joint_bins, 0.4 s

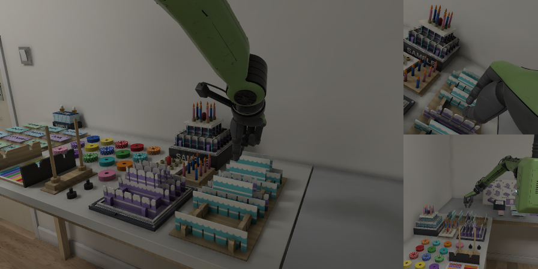R joints -47 98 74 23 106, 434 -570 134, 8 17 -98, 100 -4 7, 0, tips 15 36 124, 16 58 126, 7 43 74, -10 40 66. Torso joints 801. Base. Camera -161 -729 367, 88 37 -29, 39 -92 0

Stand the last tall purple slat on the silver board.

128 129 128 128 129 0 128 128 128 128 128 128 128 128 128 128 128 128 108 128 128 128
